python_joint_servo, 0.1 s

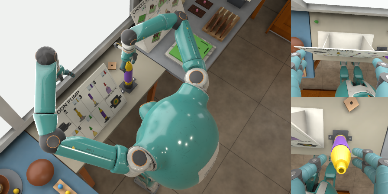R joints 95 66 -56 119 -77 101 -19, 396 -164 226, 1 1 -100, 10 -100 -1, 49, tips 0 -34 146, 12 32 146, -12 33 146. L joints 117 58 -64 79 -73 114 -37, 497 178 376, 0 0 -100, 0 -100 0, 126, tips 0 75 145, 12 -74 147, -12 -74 147. Torso joints 460. Base. Camera -76 444 1466, 21 -38 -90, -80 -60 6
right.servo_j([1.661, 1.146, -0.970, 2.068, -1.339, 1.758, -0.339])
right.gripper.move(0.049)
right.move_thumb(0.000, -0.034, 0.146)
right.move_index(0.012, 0.032, 0.146)
right.move_middle(-0.012, 0.033, 0.146)
left.servo_j([2.051, 1.007, -1.110, 1.375, -1.266, 1.987, -0.645])
left.gripper.move(0.126)
left.move_thumb(0.000, 0.075, 0.145)
left.move_index(0.012, -0.074, 0.147)
left.move_middle(-0.012, -0.074, 0.147)
torso.move(0.460)
base.move(0.000, 0.000, 0.000)

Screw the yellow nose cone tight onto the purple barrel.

right.servo_j([1.634, 1.130, -0.940, 2.070, -1.352, 1.785, -0.819])
left.servo_j([2.046, 1.006, -1.112, 1.374, -1.267, 1.985, -0.648])
